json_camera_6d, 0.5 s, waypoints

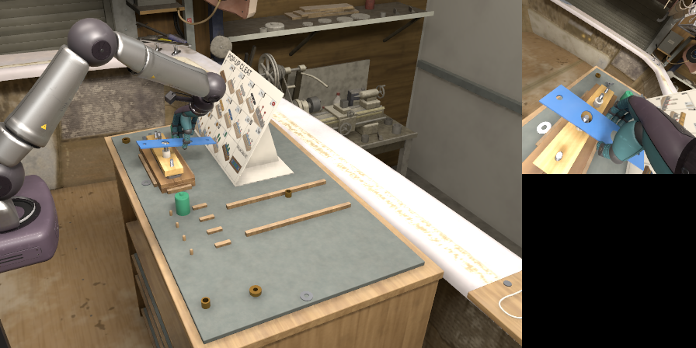R -237 -99 1474, -18 88 44, -50 -47 73, 43, tips 16 18 124, 21 76 125, 4 76 125, -13 76 121, -28 73 109. Base. Camera 792, 0 -85 -52
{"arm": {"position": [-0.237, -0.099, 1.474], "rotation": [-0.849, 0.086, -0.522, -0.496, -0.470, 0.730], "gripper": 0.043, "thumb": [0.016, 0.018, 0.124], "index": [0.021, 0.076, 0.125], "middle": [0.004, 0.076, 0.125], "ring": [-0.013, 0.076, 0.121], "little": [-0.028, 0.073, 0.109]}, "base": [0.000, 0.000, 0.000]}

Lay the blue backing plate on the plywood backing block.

{"arm": {"position": [-0.238, -0.129, 1.457], "rotation": [-0.866, 0.252, -0.431, -0.499, -0.463, 0.733], "gripper": 0.029, "thumb": [0.017, 0.039, 0.120], "index": [0.021, 0.064, 0.123], "middle": [0.004, 0.069, 0.124], "ring": [-0.012, 0.073, 0.121], "little": [-0.028, 0.073, 0.109]}, "base": [-0.001, 0.000, 0.000]}
